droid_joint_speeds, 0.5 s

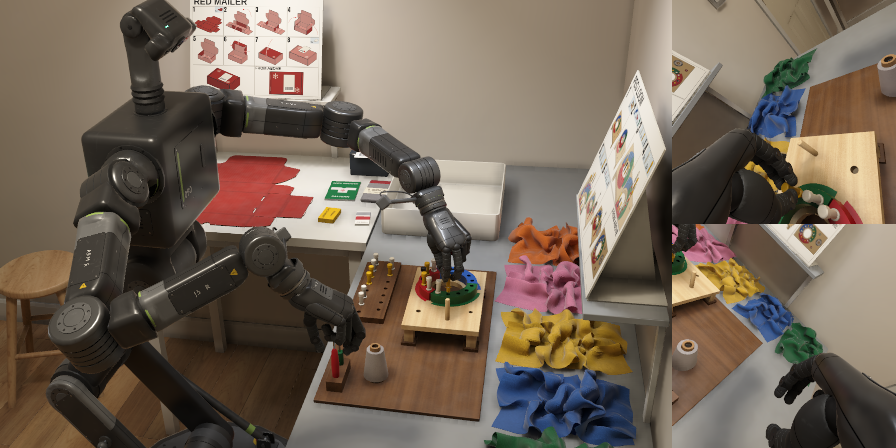R joints 34 67 -22 114 64 -75 22, 456 -351 210, 0 0 -100, 98 18 0, 30, tips 15 24 124, 23 69 126, 6 69 125, -10 40 66, -21 39 59. L joints 78 25 -86 73 78 -44 -6, 605 44 129, 10 0 -99, -62 79 -6, 3, tips 15 -37 124, 23 -52 124, 6 -57 125, -10 -43 56, -22 -42 51. Torso joints 332. Base. Camera 767 -1459 1039, -23 86 -46, 97 23 -5

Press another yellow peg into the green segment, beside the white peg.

[0.00, 0.00, 0.00, 0.00, 0.00, 0.00, 0.00, 0.69, 0.000, 0.000, 0.000, 0.000, 0.000, 0.000, 0.000, 0.000, 0.000, 0.000, 0.000, 0.000, 0.000, 0.000, 0.000, -0.03, -0.01, 0.00, -0.02, -0.01, 0.02, -0.01, 1.00, 0.000, 0.000, 0.000, 0.000, 0.000, 0.000, 0.000, 0.000, 0.000, 0.000, 0.000, 0.000, 0.000, 0.000, 0.000, 0.000, 0.000, 0.000, 0.000]
